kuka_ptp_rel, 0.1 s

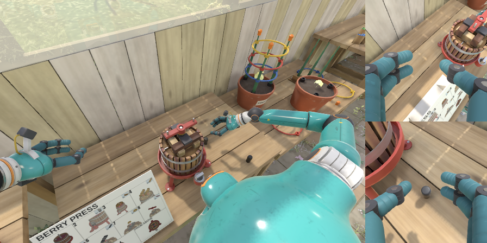R joints 19 75 -29 111 -95 28 -112, 472 -281 154, 55 54 -64, 70 -72 0, 40, tips 0 -29 145, 12 28 147, -12 28 147. L joints 61 113 -36 112 -41 51 -123, 446 303 493, 50 -59 -64, -77 -64 -1, 37, tips 0 28 145, 12 -26 146, -12 -26 146. Torso joints 476. Base. Camera 58 182 905, 55 -35 -75, -55 -84 -1

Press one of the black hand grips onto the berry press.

R: PTP_REL {A1 -0.28, A2 -1.75, A3 -0.98, A4 -1.88, A5 0.19, A6 -0.78, A7 -2.30}
R: GRIP(41.0)
